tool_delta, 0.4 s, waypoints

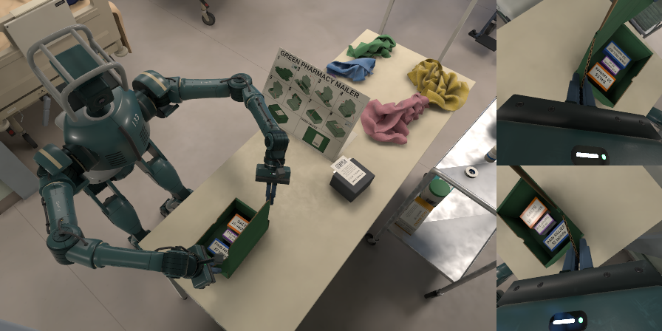R -95 1092 312, 42 89 19, 36 3 -93, 4. L 74 1094 542, -8 78 -62, -99 -3 10, 3. Base. Camera 1248, 0 85 53, 100 0 0

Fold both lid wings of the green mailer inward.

R497487501482502527497 L499513500522502476499 B500500500
